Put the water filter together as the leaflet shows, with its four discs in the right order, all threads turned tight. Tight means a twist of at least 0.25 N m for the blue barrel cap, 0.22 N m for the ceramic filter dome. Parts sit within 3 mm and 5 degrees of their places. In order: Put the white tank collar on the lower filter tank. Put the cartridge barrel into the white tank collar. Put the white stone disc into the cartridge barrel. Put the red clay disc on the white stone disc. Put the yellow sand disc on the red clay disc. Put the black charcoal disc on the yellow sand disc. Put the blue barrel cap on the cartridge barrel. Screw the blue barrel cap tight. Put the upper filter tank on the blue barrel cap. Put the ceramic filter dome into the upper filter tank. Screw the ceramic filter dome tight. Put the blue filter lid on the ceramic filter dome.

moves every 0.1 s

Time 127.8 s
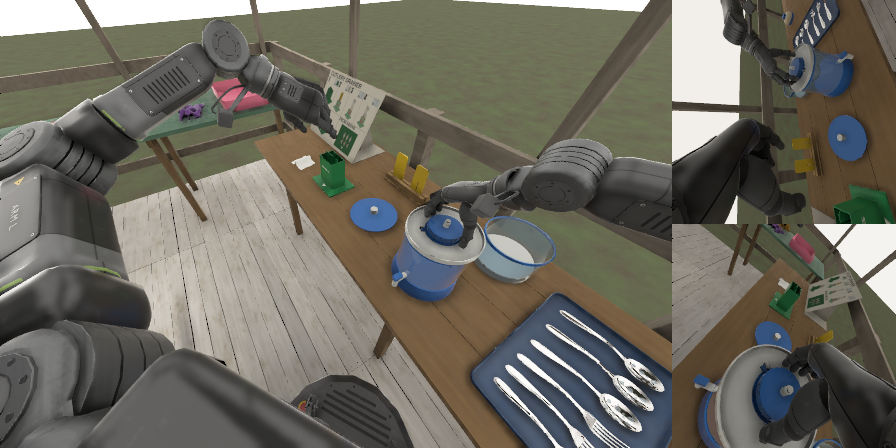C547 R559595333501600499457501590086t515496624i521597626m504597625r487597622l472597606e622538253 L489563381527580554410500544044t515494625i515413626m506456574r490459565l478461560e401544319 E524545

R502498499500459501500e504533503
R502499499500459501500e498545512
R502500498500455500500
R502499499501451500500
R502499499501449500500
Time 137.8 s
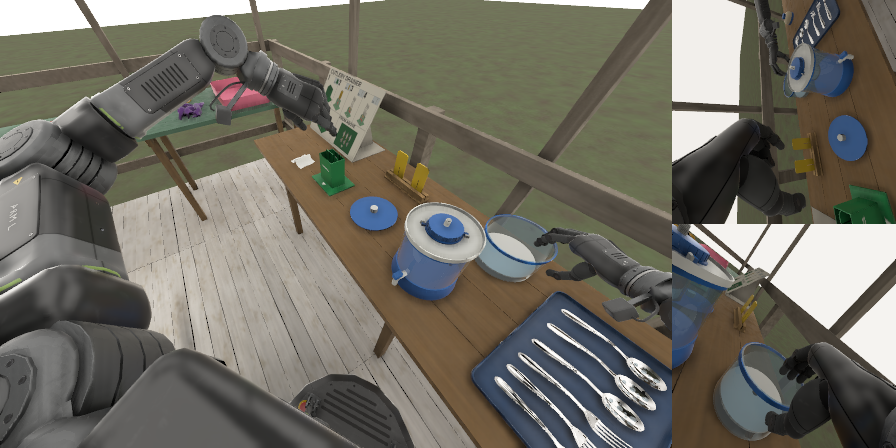C548 R622615325495588547490453588050t515515624i521579625m504579625r488582622l473579609e635560208 L488561381527580554410500544044t515494625i515413626m506456574r490459565l478461560e401544319 E524545

R499511499t500509500i500488500m500488500r500488500l500489500
R500510500t500509500i500495500m500493500r500488500l500496500
R500510499t500508500i500494500m500495500r500494500l500495500
R500510499t500503500m500497500r500496500
R499508499i500499500m500499500
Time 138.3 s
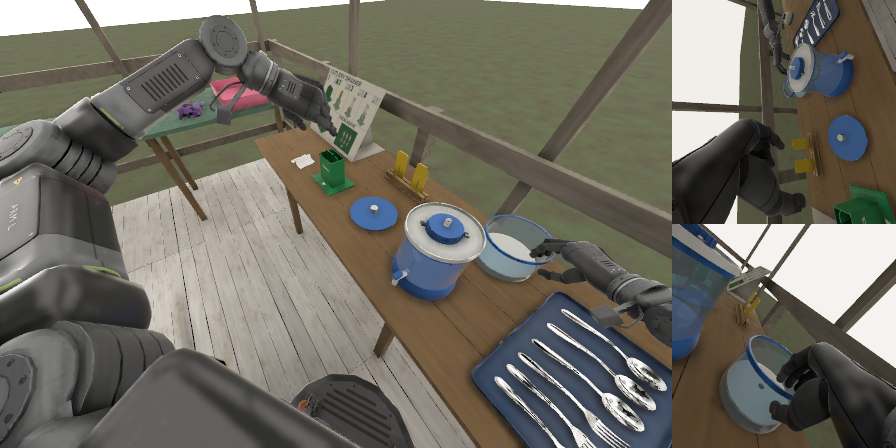C548 R622620324495588547490453588026t515526624i521567626m504567626r488567622l473569609e635562208 L488561381527580554410500544044t515494625i515413626m506456574r490459565l478461560e401544319 E524545

Rt500504499i500497499m500498499
Rt500501500i500499500m500499500
R500499499t500502500i500498500
Rt501505499i500497500m500498500
Rt500500501i500501500m499500500
Rt500499500
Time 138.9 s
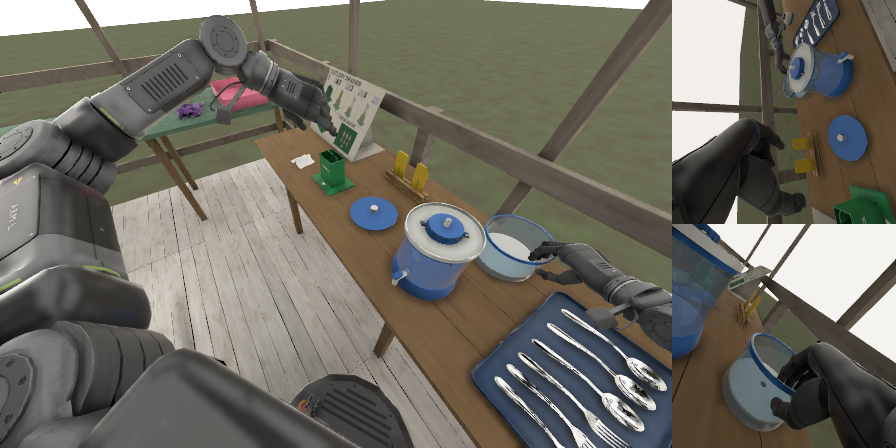C548 R622622324495588547490453588018t515531624i521563625m504565625r488566622l473568609e635563209 L488561381527580554410500544044t515494625i515413626m506456574r490459565l478461560e401544319 E524545

Rm500501500
R499499500t500499500
hold
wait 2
Rt500505500i500495500m500495500r500494500l500495500
hold
